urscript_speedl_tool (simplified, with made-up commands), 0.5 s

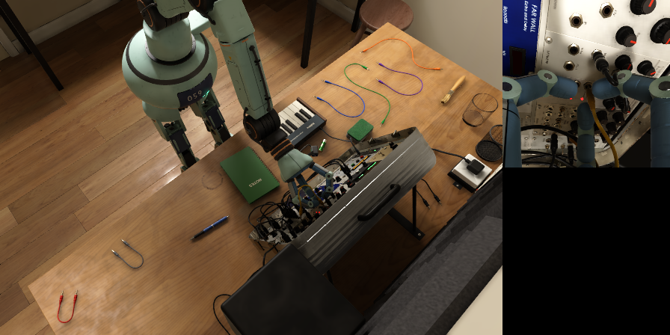R 153 873 400, 58 33 -74, 5 -93 -38, 18, tips 0 -18 133, 15 6 132, -15 8 132. Base. Camera 1099, -2 87 50, 100 3 0

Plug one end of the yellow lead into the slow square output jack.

speedl(in_tool([-0.003, 0.005, -0.003, 0.34, 0.02, -0.08]), a=5)
rq_move(218)
set_thumb([0.000, 0.000, 0.000])
set_index([0.002, 0.006, 0.003])
set_middle([0.000, 0.000, 0.000])
set_base([0.000, 0.000, 0.000])
